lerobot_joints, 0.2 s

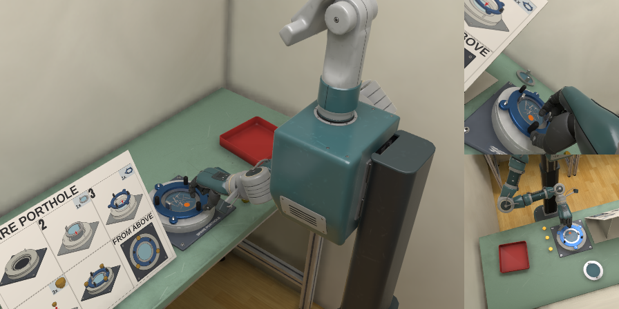R joints 39 38 -91 131 -23 -93 90, 411 -29 78, 40 0 -91, 91 -1 40, 18, tips 15 24 124, 15 69 125, 6 44 74, -10 40 66, -21 39 60. Torso joints 792. Base. Camera -365 871 1112, 48 -64 -60, -78 -62 3
{"j1.pos": 38.7, "j2.pos": 38.4, "j3.pos": -91.2, "j4.pos": 130.5, "j5.pos": -22.9, "j6.pos": -92.9, "j7.pos": 90.2, "grip.pos": 18, "thumb_x.pos": 14.7, "thumb_y.pos": 24.0, "thumb_z.pos": 124.3, "index_x.pos": 15.0, "index_y.pos": 69.1, "index_z.pos": 125.2, "middle_x.pos": 6.4, "middle_y.pos": 43.9, "middle_z.pos": 74.0, "ring_x.pos": -9.6, "ring_y.pos": 40.4, "ring_z.pos": 65.6, "little_x.pos": -21.4, "little_y.pos": 39.2, "little_z.pos": 59.6, "t1.pos": 791.8, "forward.pos": 0.0, "left.pos": 0.0, "turn_left.pos": 0.0}

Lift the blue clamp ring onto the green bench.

{"j1.pos": 37.9, "j2.pos": 38.1, "j3.pos": -91.6, "j4.pos": 128.8, "j5.pos": -23.9, "j6.pos": -91.9, "j7.pos": 90.7, "grip.pos": 18, "thumb_x.pos": 14.7, "thumb_y.pos": 24.0, "thumb_z.pos": 124.3, "index_x.pos": 14.7, "index_y.pos": 69.8, "index_z.pos": 125.5, "middle_x.pos": 6.4, "middle_y.pos": 43.9, "middle_z.pos": 74.0, "ring_x.pos": -9.6, "ring_y.pos": 40.4, "ring_z.pos": 65.7, "little_x.pos": -21.2, "little_y.pos": 39.2, "little_z.pos": 59.7, "t1.pos": 791.8, "forward.pos": 0.0, "left.pos": 0.0, "turn_left.pos": 0.0}
